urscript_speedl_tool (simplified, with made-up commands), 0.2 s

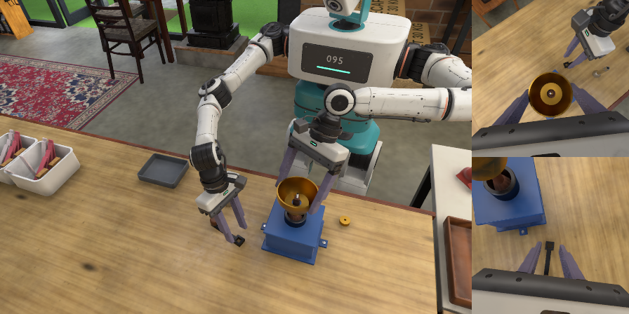R -54 763 501, 22 96 -19, -64 -1 -76, 46. L 108 628 510, -33 91 -26, -62 0 78, 102. Base. Camera 1695, -5 69 72, 100 7 0

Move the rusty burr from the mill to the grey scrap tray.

right: speedl(in_tool([0.064, 0.001, -0.198, -0.14, 0.08, 0.42]), a=5)
right: rq_move(163)
left: speedl(in_tool([0.087, -0.010, -0.196, 0.00, 0.00, 0.00]), a=5)
left: rq_move(71)
set_base([0.000, 0.000, 0.00])
